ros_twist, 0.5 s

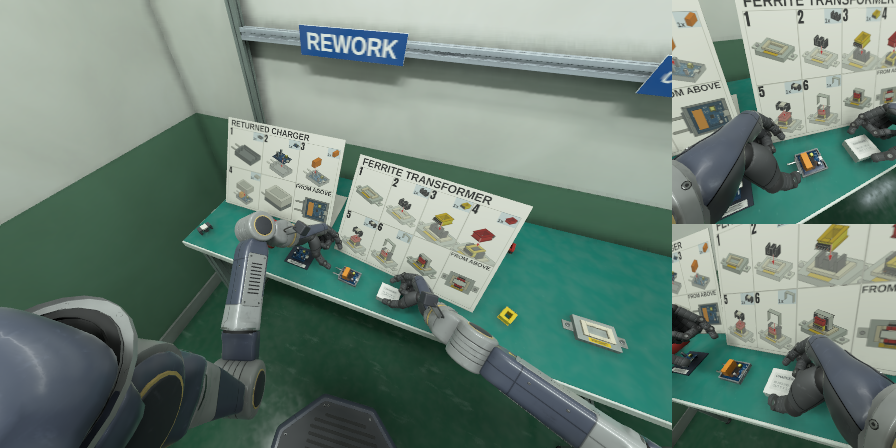R 440 -49 35, 15 73 -67, 98 -20 -1, 33, tips 15 14 124, 15 79 125, 6 44 74, -10 40 66, -21 39 60. L 487 120 76, -13 -56 -82, -98 22 0, 37, tips 15 -11 125, 15 -83 125, 6 -44 74, -10 -41 66, -22 -39 59. Base. Head 14 48. Camera 109 18 642, 65 16 -75, 24 -97 0

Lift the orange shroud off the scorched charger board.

right_twist: {linear: {x: 0.046, y: 0.148, z: 0.033}, angular: {x: 0.04, y: -0.02, z: -0.03}}
right_gripper: {position: 0.024}
right_thumb: {thumb_x: 0.001, thumb_y: 0.007, thumb_z: -0.001}
right_index: {index_x: 0.001, index_y: -0.008, index_z: -0.001}
right_middle: {middle_x: 0.000, middle_y: 0.000, middle_z: 0.000}
right_ring: {ring_x: 0.000, ring_y: 0.000, ring_z: 0.002}
right_little: {little_x: -0.001, little_y: 0.002, little_z: -0.001}
left_twist: {linear: {x: 0.000, y: 0.000, z: 0.000}, angular: {x: 0.00, y: 0.00, z: 0.00}}
left_gripper: {position: 0.037}
left_thumb: {thumb_x: 0.000, thumb_y: 0.000, thumb_z: 0.000}
left_index: {index_x: 0.000, index_y: 0.000, index_z: 0.000}
left_middle: {middle_x: 0.000, middle_y: 0.000, middle_z: 0.000}
left_ring: {ring_x: 0.000, ring_y: 0.000, ring_z: 0.000}
left_little: {little_x: 0.000, little_y: 0.000, little_z: 0.000}
cmd_vel: {linear: {x: 0.000, y: 0.000}, angular: {z: 0.000}}
head: {pan: 0.00, tilt: 0.00}
